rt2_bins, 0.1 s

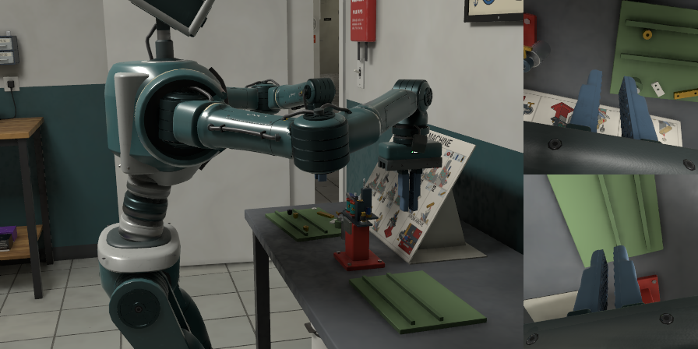R 469 -285 1040, -1 -2 -100, -100 -2 1, 8. L 398 98 1020, 0 0 -100, -3 100 0, 18. Base. Camera -25 -1442 1379, 17 96 -22, 98 -18 -3

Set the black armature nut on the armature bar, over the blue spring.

0 128 128 128 128 128 128 234 125 146 120 128 128 123 212 128 128 128
